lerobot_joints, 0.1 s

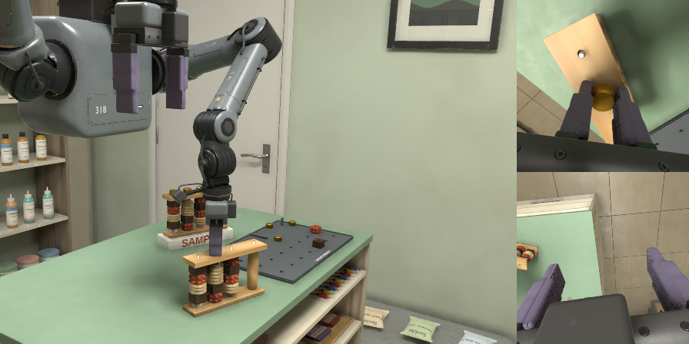R joints -30 146 26 79 -81 49 111, 511 -428 515, 0 0 -100, 0 -100 0, 94. L joints 109 -5 -132 107 -44 7 -132, 370 -8 146, 0 0 -100, -53 85 0, 26. Torso joints 662. Base. Camera 926 -977 563, -41 89 -20, 90 43 4
{"right_j1.pos": -30.2, "right_j2.pos": 146.0, "right_j3.pos": 25.8, "right_j4.pos": 78.9, "right_j5.pos": -81.3, "right_j6.pos": 48.6, "right_j7.pos": 111.0, "right_grip.pos": 100, "left_j1.pos": 108.6, "left_j2.pos": -4.5, "left_j3.pos": -132.3, "left_j4.pos": 106.7, "left_j5.pos": -43.8, "left_j6.pos": 6.7, "left_j7.pos": -131.5, "left_grip.pos": 27, "t1.pos": 662.3, "forward.pos": 0.0, "left.pos": 0.0, "turn_left.pos": 0.0}

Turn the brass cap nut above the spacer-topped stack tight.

{"right_j1.pos": -30.2, "right_j2.pos": 146.0, "right_j3.pos": 25.8, "right_j4.pos": 78.9, "right_j5.pos": -81.3, "right_j6.pos": 48.6, "right_j7.pos": 111.0, "right_grip.pos": 100, "left_j1.pos": 110.9, "left_j2.pos": -6.8, "left_j3.pos": -135.2, "left_j4.pos": 107.2, "left_j5.pos": -39.6, "left_j6.pos": 7.7, "left_j7.pos": -152.0, "left_grip.pos": 0, "t1.pos": 662.2, "forward.pos": -0.2, "left.pos": -0.2, "turn_left.pos": 0.0}
